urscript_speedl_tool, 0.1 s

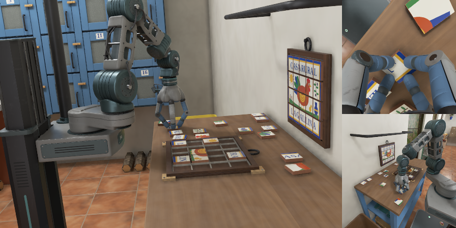R -20 376 1468, 0 100 0, 100 0 1, 30, tips 0 -24 157, 24 0 157, 0 25 157, -24 0 157. Base. Camera 1224, -2 22 97, 100 8 0

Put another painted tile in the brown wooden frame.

speedl(in_tool([0.000, 0.000, -0.017, 0.00, 0.00, 0.00]), a=5)
rq_move(232)
set_thumb([0.000, 0.000, 0.000])
set_index([0.000, 0.000, 0.000])
set_middle([0.000, 0.000, 0.000])
set_ring([0.000, 0.000, 0.000])
set_base([0.000, 0.000, 0.00])
